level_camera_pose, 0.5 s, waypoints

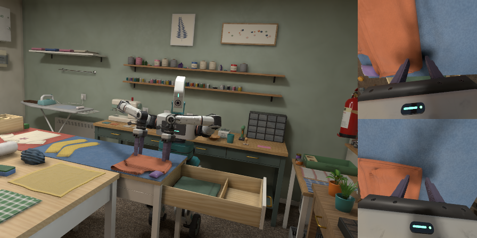R -235 544 1644, -5 99 -14, 33 14 93, 55. L -44 545 1576, -5 99 -14, 33 15 93, 54. Base. Camera 724, 1 17 98, 100 -8 0
R441636661495599486533514593055 L489636644495599486533515593054 B500500500

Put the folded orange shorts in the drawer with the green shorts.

R441637661496599486533514593055 L489638644495599486533514593054
